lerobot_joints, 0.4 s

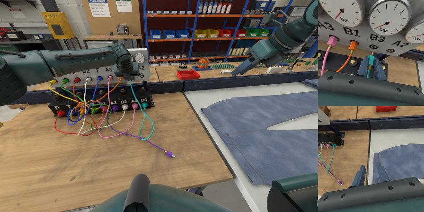R joints 117 78 -85 107 96 -88 16, 459 -372 301, 51 13 -85, 25 -97 1, 32. L joints 105 14 -103 68 71 -62 62, 687 62 201, 67 -1 -74, 0 -100 1, 18. Torso joints 336. Base. Camera 114 -13 455, 77 -11 -63, -15 -99 0
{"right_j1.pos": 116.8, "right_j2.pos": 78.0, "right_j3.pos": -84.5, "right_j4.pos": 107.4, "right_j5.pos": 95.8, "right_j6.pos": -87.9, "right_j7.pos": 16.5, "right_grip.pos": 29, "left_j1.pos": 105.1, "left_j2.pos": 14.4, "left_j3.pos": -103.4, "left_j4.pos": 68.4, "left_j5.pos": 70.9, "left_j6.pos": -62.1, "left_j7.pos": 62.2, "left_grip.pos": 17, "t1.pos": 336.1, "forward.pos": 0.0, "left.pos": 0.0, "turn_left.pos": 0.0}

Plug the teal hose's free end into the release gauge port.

{"right_j1.pos": 116.8, "right_j2.pos": 78.0, "right_j3.pos": -84.5, "right_j4.pos": 107.4, "right_j5.pos": 95.8, "right_j6.pos": -87.9, "right_j7.pos": 16.5, "right_grip.pos": 29, "left_j1.pos": 104.1, "left_j2.pos": 13.6, "left_j3.pos": -103.4, "left_j4.pos": 66.4, "left_j5.pos": 70.5, "left_j6.pos": -61.1, "left_j7.pos": 61.4, "left_grip.pos": 0, "t1.pos": 336.2, "forward.pos": -0.1, "left.pos": 0.0, "turn_left.pos": 0.0}
